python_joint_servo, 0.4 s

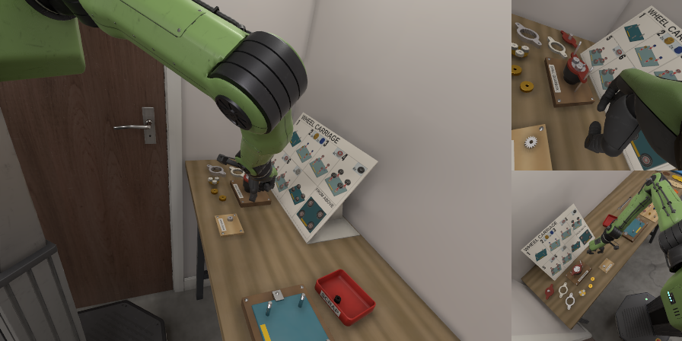R joints -48 72 110 -19 72, 336 -410 98, 9 1 -100, 100 1 9, 10, tips 18 29 106, 17 65 108, 7 43 74, -10 41 66. Torso joints 882. Base. Camera -287 -607 533, 83 28 -47, 38 -92 12
arm.servo_j([-0.835, 1.259, 1.917, -0.334, 1.260])
arm.gripper.move(0.010)
arm.move_thumb(0.018, 0.029, 0.106)
arm.move_index(0.017, 0.065, 0.108)
arm.move_middle(0.007, 0.043, 0.074)
arm.move_ring(-0.010, 0.041, 0.066)
torso.move(0.882)
base.move(0.000, 0.000, 0.000)

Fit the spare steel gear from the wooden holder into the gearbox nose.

arm.servo_j([-0.751, 0.941, 2.056, -0.701, 1.130])
arm.gripper.move(0.011)
arm.move_thumb(0.018, 0.028, 0.106)
